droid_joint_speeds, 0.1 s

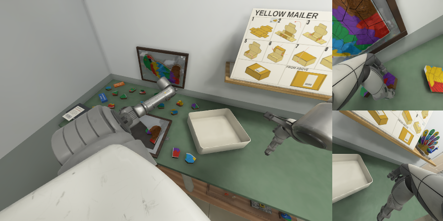R joints 79 41 -64 113 -127 93 -97, 561 -24 273, 0 0 -100, 100 0 0, 104, tips 9 -10 133, 25 112 135, 7 113 135, -11 113 131. L joints 15 41 -2 75 16 -64 45, 615 649 18, 0 0 -100, -73 -68 0, 30, tips 13 -19 134, 16 -83 136, 7 -47 80, -11 -43 71. Torso joints 789. Base. Head 50 47. Camera 107 63 687, 44 52 -73, 77 -64 0

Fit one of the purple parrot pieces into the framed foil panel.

[0.00, 0.00, 0.00, 0.00, 0.00, 0.00, 0.00, 0.00, 0.000, 0.000, 0.000, 0.000, 0.000, 0.000, 0.000, 0.000, 0.000, 0.000, 0.000, 0.000, 0.00, 0.00, 0.00, 0.00, 0.00, 0.00, 0.00, 0.85, 0.000, -0.021, -0.004, 0.004, 0.018, -0.006, 0.000, 0.000, -0.016, 0.000, 0.000, -0.016, 0.000, 0.000, 0.000, 0.00, 0.00, 0.00]
